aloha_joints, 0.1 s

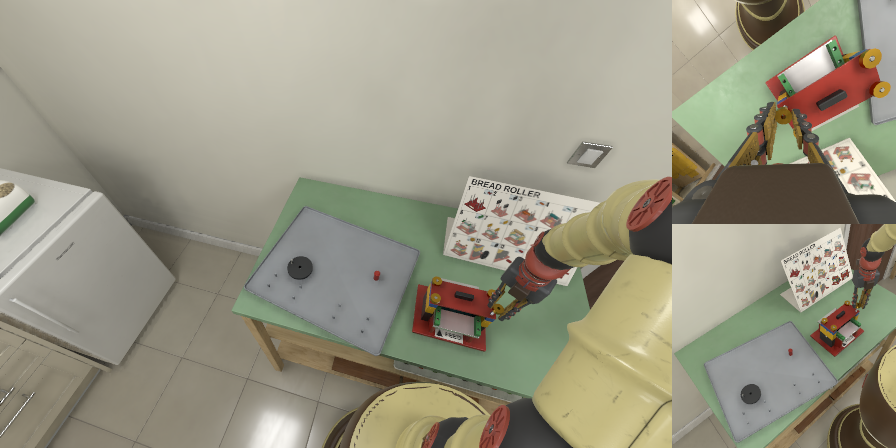R joints 40 -1 38 110 0 33 -171, 355 -272 193, 0 0 -100, 75 66 0, 25. Torso joints 349. Base. Camera 50 184 975, 62 -4 -79, -6 -100 0
[0.700, -0.013, 0.660, 1.927, 0.002, 0.570, -2.991, 0.19, 0.349, 0.000, 0.000, 0.000]

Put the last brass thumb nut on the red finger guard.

[0.700, -0.013, 0.660, 1.926, 0.003, 0.571, -2.990, 0.00, 0.349, 0.000, 0.000, 0.000]
